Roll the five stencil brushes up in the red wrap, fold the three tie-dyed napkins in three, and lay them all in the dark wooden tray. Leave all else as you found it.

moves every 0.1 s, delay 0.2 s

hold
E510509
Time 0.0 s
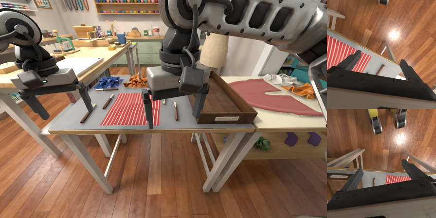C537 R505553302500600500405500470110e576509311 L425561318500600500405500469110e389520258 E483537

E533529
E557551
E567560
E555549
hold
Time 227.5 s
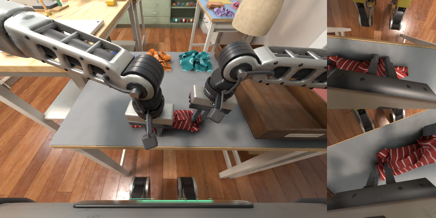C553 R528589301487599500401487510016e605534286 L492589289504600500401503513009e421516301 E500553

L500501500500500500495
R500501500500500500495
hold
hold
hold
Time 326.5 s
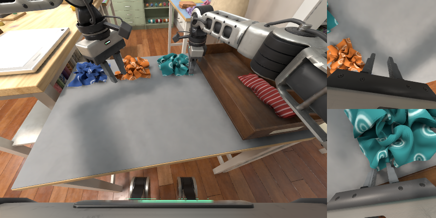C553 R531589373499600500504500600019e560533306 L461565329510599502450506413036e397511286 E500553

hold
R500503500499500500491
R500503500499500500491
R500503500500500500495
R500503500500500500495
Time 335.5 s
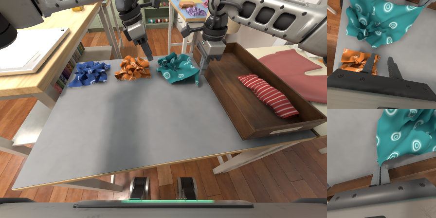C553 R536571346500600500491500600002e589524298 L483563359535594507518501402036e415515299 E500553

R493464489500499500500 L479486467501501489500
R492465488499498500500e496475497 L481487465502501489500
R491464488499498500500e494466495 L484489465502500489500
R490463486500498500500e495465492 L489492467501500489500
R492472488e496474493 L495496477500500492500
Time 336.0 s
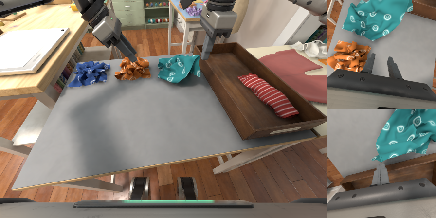C553 R532551341500600500488500599000e586511296 L471555342554584511518501402036e391518282 E500553

R496488494e498490497 L499499490500500496500
hold
hold
hold
R500500500 L500500500
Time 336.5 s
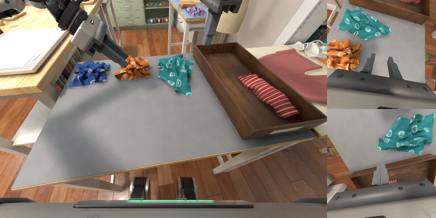C553 R529541337500600500487500599000e585505295 L469553334562578512518501402036e385520277 E500553

hold
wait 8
R498515500500502500512 L499500496500500498500
R496532501500505500524 L497500492501500497500
R495542502500506500500 L496500491501500497500
R494546502500505500512 L496500489500500496500
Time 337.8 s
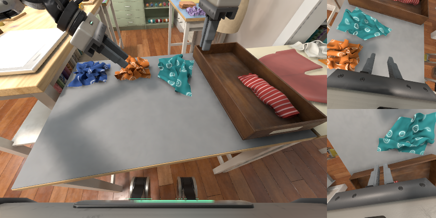C553 R528548337500600500491500600024e586508296 L469553332563576512518501402036e384521275 E500553

R494548502500505500500 L496500487500500496500
R493545502500506500500 L495500486500500496500
R494540502500505500500 L495500485501500497500
R495536502501503500500 L495500485501500497500
R496531501501503500500 L495500486500501496500
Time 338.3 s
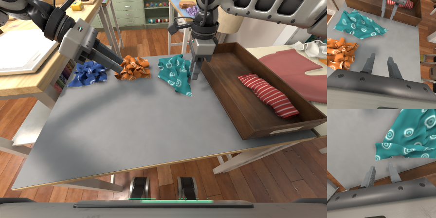C553 R525573338500600500501500600036e585519299 L466553325568572513518501402036e378524267 E500553

R497526501500503500500 L495500487500501496500
R499521501500502500500e499507501 L495500488500500496500
R500516500e499504501 L496500489500500497500
R500511500 L497500490501500497500
R500508500 L498500493501500497500
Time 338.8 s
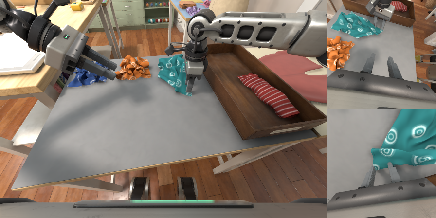C553 R524587338500600500505500600036e584525300 L464553318573567513518500402036e374526259 E500553

R500504500 L499500497500500498500
hold
L500500500
R500500500
hold
R500502500
R500503500
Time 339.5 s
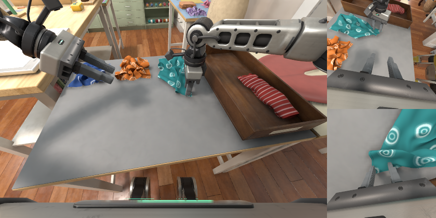C553 R524590338500600500505500600036e584526300 L463553316575564514518500402036e373527256 E500553

R500503500
R500504500500500500492
hold
hold
hold
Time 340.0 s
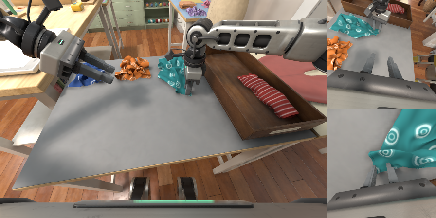C553 R524590339500600501505499600029e584526300 L463553316575564514518500402036e373527256 E500553

R501504499499500500494
hold
R501503499499500500493
hold
R501504500499500499494
hold
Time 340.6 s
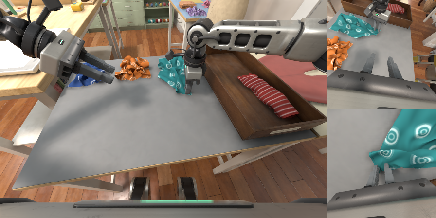C553 R524590339499600501505499600017e585526300 L463553316575564514518500402036e373527256 E500553

R500504499500500500494
R500504499500500500494
hold
hold
R501503499
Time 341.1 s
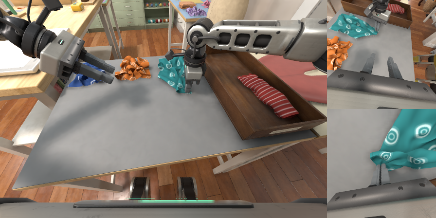C553 R524590339500600501505499600002e584526300 L463553316575564514518500402036e373527256 E500553

hold
hold
R500504500
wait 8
R501503499
hold
R500504500
hold
hold
hold
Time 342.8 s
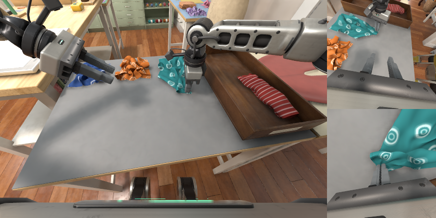C553 R524590339500600501505499600002e584526300 L463553316575564514518500402036e373527256 E500553

hold
hold
R501503499
hold
hold
R500504500
hold
hold
hold
hold
hold
hold
R501503499
hold
R500504500
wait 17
R501498500
R500492500499499501500
R500486500499499502500
R500482501
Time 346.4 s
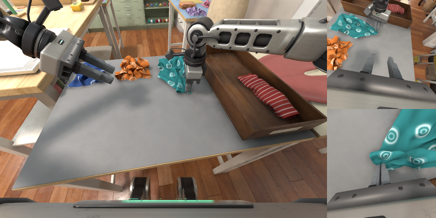C553 R524588339499600500504500600002e585526300 L463553316575564514518500402036e373527256 E500553

R500481501500499501500
R499480500500499502500
R499478500499499503500
R500476500499498503500
R499474500499498503500
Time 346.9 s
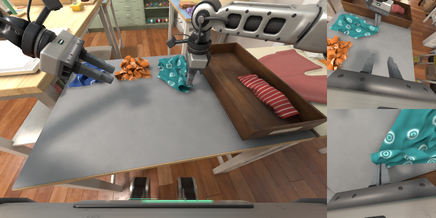C553 R524577339495600499503501600002e586522299 L463553316575564514518500402036e373527256 E500553

R499473499499499503500
R498471499500498504500
R499470499500498504500
R499469499499498503500
R498469499499498503500
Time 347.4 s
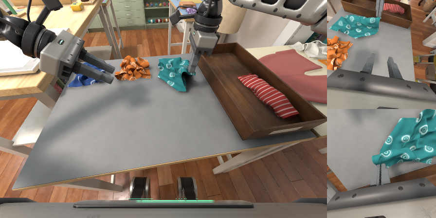C553 R523562338489599498499502600002e587516297 L463553316575564514518500402036e373527256 E500553

R498469499500499504500
R498470498500498504500
R498470497499498504500
R497469496499498504500
R498468493500498504500
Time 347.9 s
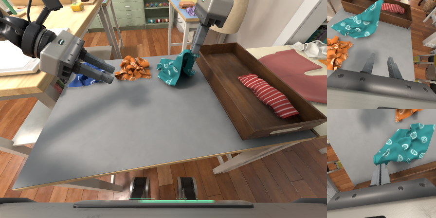C553 R522544337482598496495503600002e586511296 L463553316575564514518500402036e373527256 E500553

R498468491500498504500
R498469489500498505500
R497469488500498505500e500486494
R497469487499498504500
R497470486499497504500
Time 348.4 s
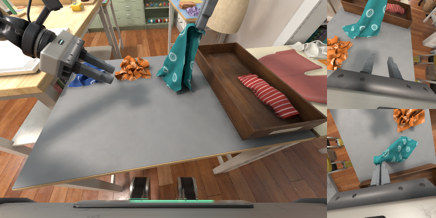C553 R521526332473596495491502600002e586504294 L463553316575564514518500402036e373527256 E500553

R498472487500497505500
R498474487500498505500
R498475487500499504500
R498476486500498503500
R498476485500498503500
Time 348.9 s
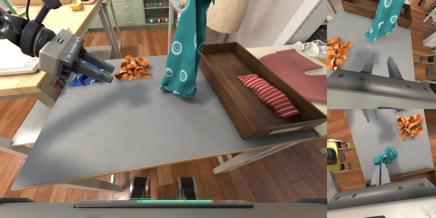C553 R519510325466594494487502599002e586498291 L463553316575564514518500402036e373527256 E500553

R498477485500499503500
R498479485500498503500
R498481486500498502500
R498484489500499503500
R499488492500499503500
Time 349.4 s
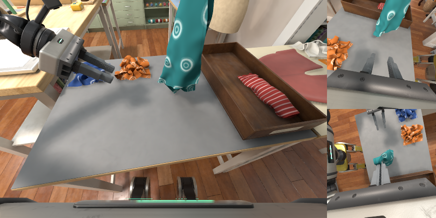C553 R518498316461592493484501599002e586493289 L463553316575564514518500402036e373527256 E500553

R500494495
hold
hold
hold
hold
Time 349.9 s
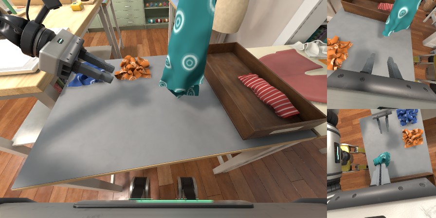C553 R518495314459591492483500598002e586492288 L463553316575564514518500402036e373527256 E500553

hold
hold
hold
hold
hold
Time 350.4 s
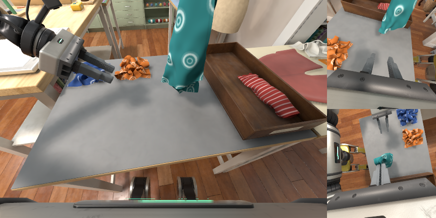C553 R518495314459591492483500598002e586492288 L463553316575564514518500402036e373527256 E500553

hold
hold
hold
hold
hold
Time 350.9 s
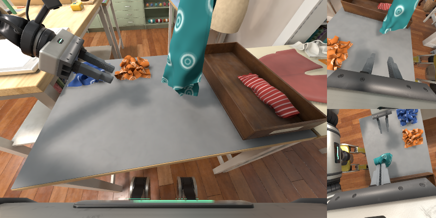C553 R518495314459591492483500598002e586492288 L463553316575564514518500402036e373527256 E500553

hold
hold
hold
hold
hold
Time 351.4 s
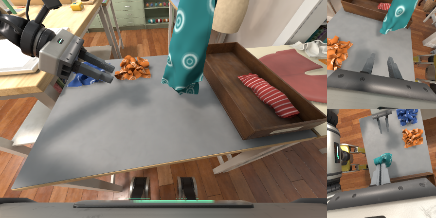C553 R518495314459591492483500598002e586492288 L463553316575564514518500402036e373527256 E500553

hold
hold
hold
hold
hold
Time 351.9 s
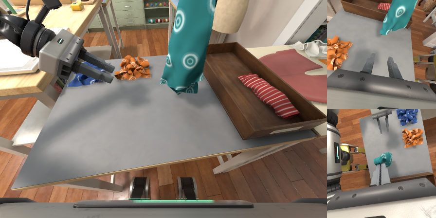C553 R518495314459591492483500598002e586492288 L463553316575564514518500402036e373527256 E500553

hold
hold
hold
hold
hold
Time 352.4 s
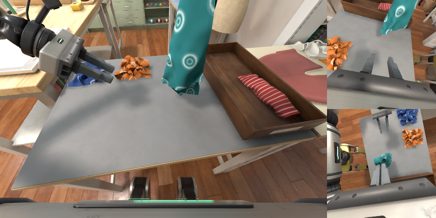C553 R518495314459591492483500598002e586492288 L463553316575564514518500402036e373527256 E500553

hold
hold
hold
L506500499501500494500
L513500497502500488497
L518500496502500486500
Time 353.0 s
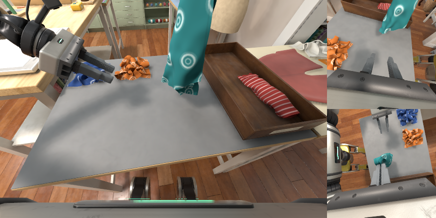C553 R518495314459591492483500598002e586492288 L464553316578562514518500402036e373527255 E500553

L521500496502500486500
L523500496502501487500
L524500496503500487500
L523500495503500486500
L520500496502500486497
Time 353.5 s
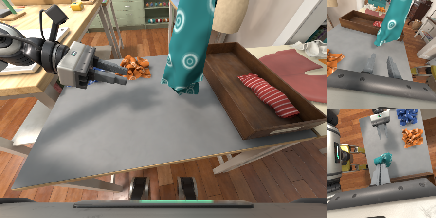C553 R518495314459591492483500598002e586492288 L476553314591539516517500402033e373532256 E500553

L516500497502500487500
L512500497502500488500
L507500499501500492500
L502500500
hold
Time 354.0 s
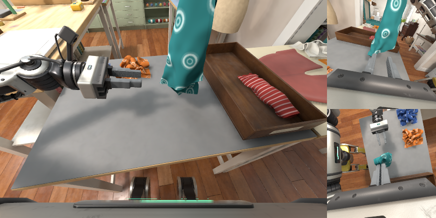C553 R518495314459591492483500598002e586492288 L484553312597517517517500402030e374539258 E500553

hold
hold
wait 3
R500500500496508500500
R500500500493516499500
R500500500491521498500e502493494
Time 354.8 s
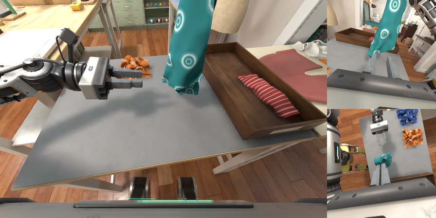C553 R518495314459591492488503599002e586492288 L484553312597517517517500401030e374539258 E500553

R500500500489524498500
R500499500488527498500
R500500500487529498500
R500500500486531498500
R500500500485533497500
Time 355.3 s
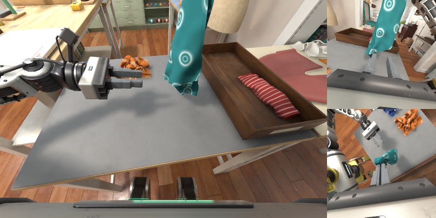C553 R518495314459591493535523591002e587489285 L484553312597517517517500402030e374539258 E500553

R500500500484534497500
R500500500484535497500
R501499500483537497500e502490491
R500499500483537497500
R500500500483537497500
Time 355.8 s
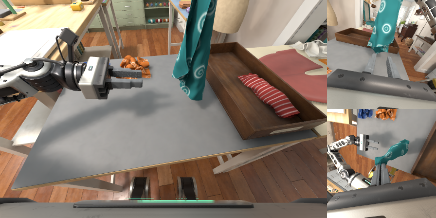C553 R518495314459591492582541539002e588485281 L484553312597517517517500401030e374539258 E500553

R500501500483537497500
R500500500484537497500
R500499500484536497500
R500500500484535497500
R500500500484534497500e498491491
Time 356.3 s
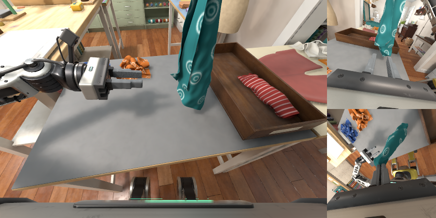C553 R518495314459591493586536464002e588482277 L484553312597517517517500402030e374539258 E500553

R500500500485532497500
R500500500486530497500
R500500500488528498500
R500500500489525498500
R500500500490522498500
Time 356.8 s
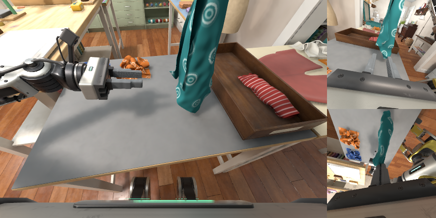C553 R518495314459591493549515414002e587478273 L484553312597517517517500401030e374539258 E500553

R500500500491518499500
R500500500495511499500
hold
hold
hold
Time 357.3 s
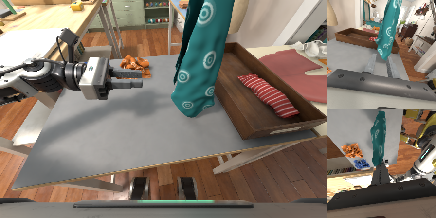C553 R518495314459591492524502403002e587476272 L484553312597517517517500401030e374539258 E500553

hold
hold
hold
hold
hold
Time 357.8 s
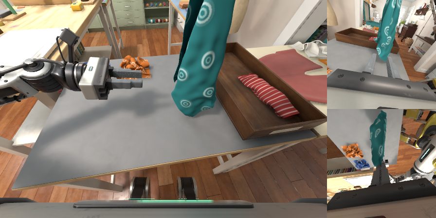C553 R518495314459591492524503403002e587476272 L484553312597517517517500402030e374539258 E500553

hold
hold
hold
hold
hold
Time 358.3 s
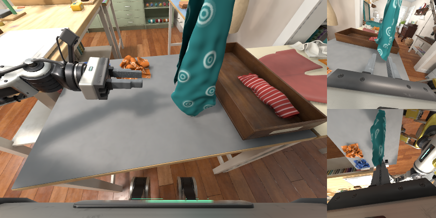C553 R518495314459591492524503403002e587476272 L484553312597517517517500402030e374539258 E500553

hold
hold
hold
hold
hold
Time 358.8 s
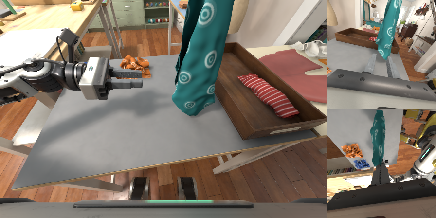C553 R518495314459591492524503403002e587476272 L484553312597517517517500402030e374539258 E500553

hold
hold
hold
hold
hold
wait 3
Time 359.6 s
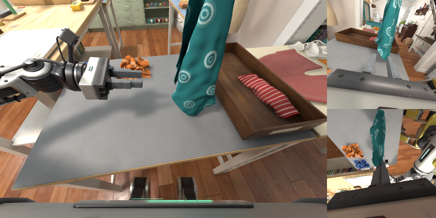C553 R518495314459591492524503403002e587476272 L484553312597517517517500402030e374539258 E500553

hold
hold
R500500501501497501500
R500499501503493501500 L501500500
R500499502504491501500 L502499499
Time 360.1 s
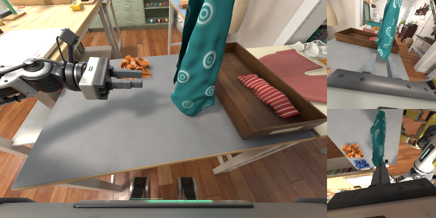C553 R518495314459591492526503403002e587476272 L484553312597517517517500402030e374539258 E500553

R500500502505490501500
R499500502506488501500 L501500499500500501500
R499500502506487501500 L502500499
R500500503506487501500 L502499499
R500500503506486501500e497500502 L502499499
